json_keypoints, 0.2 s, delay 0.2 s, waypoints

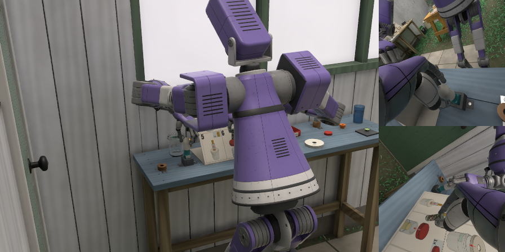R 429 -124 147, 43 -1 -90, 2 100 0, 2, tips 15 34 124, 16 58 126, 7 45 62, -10 43 56. L 478 81 115, 0 1 -100, 79 62 0, 36, tips 14 -21 125, 24 -72 125, 6 -71 125, -10 -41 59. Base. Camera -1179 708 863, 87 -34 -36, -37 -93 -3
{"right": {"points": [377.6, -122.9, 254.7, 429.2, -135.4, 146.5, 429.7, -113.2, 146.5], "thumb": [15.3, 34.3, 124.3], "index": [15.8, 57.9, 125.8], "middle": [6.6, 45.1, 62.3], "ring": [-10.0, 42.6, 55.7]}, "left": {"points": [478.5, 79.7, 234.9, 500.3, 97.9, 115.0, 456.1, 63.3, 114.8], "thumb": [14.3, -20.6, 124.8], "index": [23.7, -72.0, 125.3], "middle": [6.3, -71.4, 125.2], "ring": [-9.9, -41.3, 58.9]}, "base": [0.0, 0.0, 0.000]}

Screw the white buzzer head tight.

{"right": {"points": [377.5, -122.4, 254.2, 429.1, -133.8, 146.0, 429.5, -113.8, 145.9], "thumb": [15.9, 46.0, 121.1], "index": [17.9, 45.3, 121.5], "middle": [6.6, 45.1, 62.2], "ring": [-10.0, 42.7, 55.6]}, "left": {"points": [478.3, 80.4, 234.9, 478.3, 109.6, 115.0, 477.8, 51.9, 114.8], "thumb": [15.2, -20.1, 124.8], "index": [23.7, -72.9, 125.3], "middle": [6.3, -72.1, 125.2], "ring": [-9.9, -40.4, 64.9]}, "base": [0.0, 0.1, 0.000]}
